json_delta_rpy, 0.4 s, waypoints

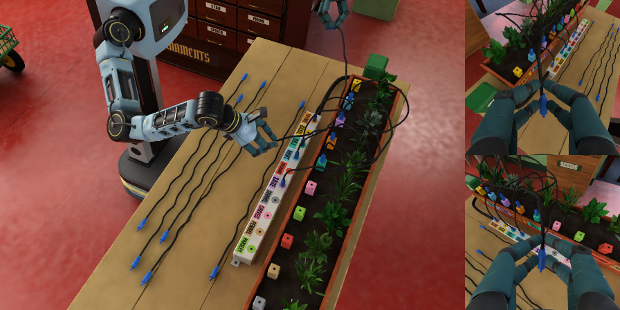R 613 -322 277, 57 39 -72, 51 -86 -6, 2, tips 18 -7 132, 19 11 132, -19 11 131, -19 -13 130. L 613 241 278, 31 -62 -72, -84 -54 10, 2, tips 18 8 131, 19 -10 132, -19 -11 131, -19 13 130. Base. Camera 842 -1008 1202, -26 53 -81, 90 44 0

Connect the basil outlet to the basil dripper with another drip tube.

{"right": {"position": {"x": 48.8, "y": 102.1, "z": 16.9}, "rotation": {"roll": 6.3, "pitch": -2.9, "yaw": -8.4}, "grip": 0.00, "thumb": {"thumb_x": 0.0, "thumb_y": 16.4, "thumb_z": -8.3}, "index": {"index_x": 0.0, "index_y": -22.1, "index_z": -11.5}, "middle": {"middle_x": 0.0, "middle_y": -19.5, "middle_z": -9.8}, "ring": {"ring_x": 0.0, "ring_y": 19.0, "ring_z": -8.5}}, "left": {"position": {"x": 56.6, "y": 16.0, "z": 20.1}, "rotation": {"roll": -6.8, "pitch": -2.5, "yaw": 6.3}, "thumb": {"thumb_x": 0.0, "thumb_y": -15.5, "thumb_z": -7.6}, "index": {"index_x": 0.0, "index_y": 22.1, "index_z": -11.9}, "middle": {"middle_x": 0.0, "middle_y": 18.8, "middle_z": -9.7}, "ring": {"ring_x": 0.0, "ring_y": -18.5, "ring_z": -8.9}}, "base": {"forward": 0.3, "left": -0.3, "turn_left": 0.0}}
